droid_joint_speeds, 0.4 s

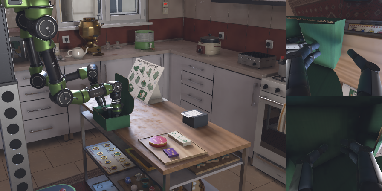R joints -12 4 89 -8 -93 -80, 467 -80 831, 2 52 -85, -4 85 52, 30, tips 0 -25 146, 12 23 146, -12 23 147. L joints -23 -2 106 -19 -101 -69, 439 57 888, 17 -39 -90, 5 92 -39, 71, tips 0 44 146, 12 -45 146, -12 -43 147. Torso joints 700. Base. Camera -244 -1893 1631, 43 84 -32, 89 -46 0

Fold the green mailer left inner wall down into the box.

[0.00, 0.00, 0.00, 0.00, 0.00, 0.00, 0.58, 0.000, 0.003, 0.000, 0.000, 0.000, 0.000, 0.000, 0.000, 0.000, -0.21, 0.13, -0.33, -0.37, -0.12, 0.18, 0.43, 0.000, 0.000, 0.000, 0.000, 0.005, 0.002, 0.000, 0.000, 0.000, 0.000, 0.000, 0.000, 0.000]
